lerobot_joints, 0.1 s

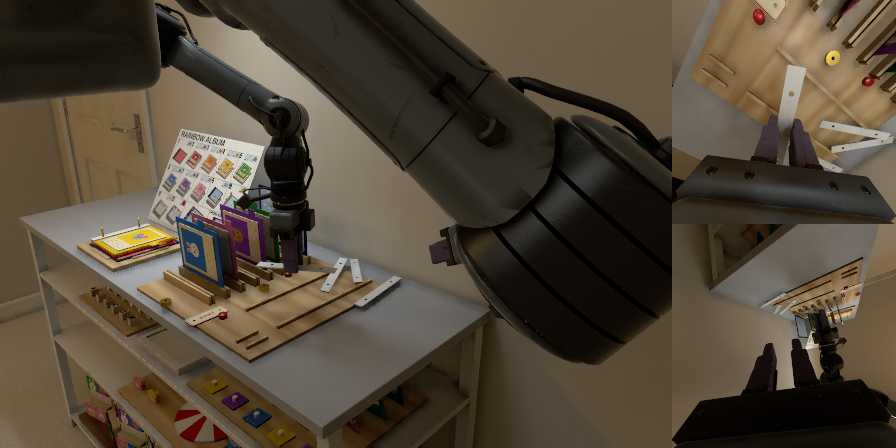R joints 5 55 -26 103 -42 11 34, 458 -205 247, 36 79 -50, -91 42 0, 24. L joints 72 26 -111 82 -58 -13 84, 467 156 114, 2 -1 -100, 87 49 2, 19. Torso joints 636. Base. Camera -170 -607 555, 66 67 -34, 71 -71 -1
{"right_j1.pos": 5.5, "right_j2.pos": 55.2, "right_j3.pos": -25.7, "right_j4.pos": 102.9, "right_j5.pos": -42.3, "right_j6.pos": 10.6, "right_j7.pos": 34.2, "right_grip.pos": 25, "left_j1.pos": 71.5, "left_j2.pos": 26.0, "left_j3.pos": -110.7, "left_j4.pos": 81.8, "left_j5.pos": -57.9, "left_j6.pos": -13.3, "left_j7.pos": 84.4, "left_grip.pos": 20, "t1.pos": 636.0, "forward.pos": 0.0, "left.pos": 0.0, "turn_left.pos": 0.0}

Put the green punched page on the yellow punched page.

{"right_j1.pos": 5.5, "right_j2.pos": 55.2, "right_j3.pos": -25.7, "right_j4.pos": 102.9, "right_j5.pos": -42.3, "right_j6.pos": 10.5, "right_j7.pos": 34.2, "right_grip.pos": 25, "left_j1.pos": 71.9, "left_j2.pos": 28.8, "left_j3.pos": -107.9, "left_j4.pos": 86.7, "left_j5.pos": -60.8, "left_j6.pos": -15.5, "left_j7.pos": 93.8, "left_grip.pos": 15, "t1.pos": 636.0, "forward.pos": 0.0, "left.pos": 0.0, "turn_left.pos": 0.0}
